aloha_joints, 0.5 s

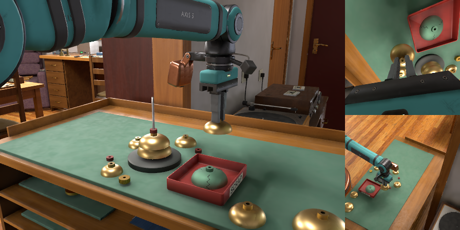R joints 8 16 78 0 86 -88, 816 -108 127, 0 0 -100, -99 17 0, 15. Camera 137 -337 341, 85 45 -28, 47 -89 -1
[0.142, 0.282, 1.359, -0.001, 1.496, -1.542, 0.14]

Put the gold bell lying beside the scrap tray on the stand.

[0.035, 0.195, 1.305, -0.003, 1.635, -1.691, 0.00]
